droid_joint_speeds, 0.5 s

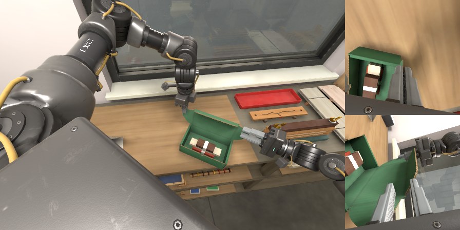R joints 53 23 -72 71 -33 39 -49, 546 28 211, -10 99 -12, 3 12 99, 26. L joints 95 39 -117 98 -63 1 -108, 526 297 173, 2 -5 -100, 97 22 0, 2. Torso joints 854. Base. Head 38 52. Camera 110 46 744, 49 38 -78, 61 -79 0

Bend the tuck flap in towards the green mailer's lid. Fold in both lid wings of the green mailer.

[0.74, -0.02, -0.59, 0.27, -0.33, -0.59, -0.79, 0.77, 0.00, 0.00, 0.00, 0.00, 0.00, 0.00, 0.00, 1.00, 0.000, 0.000, 0.000, 0.000, 0.00, 0.00]
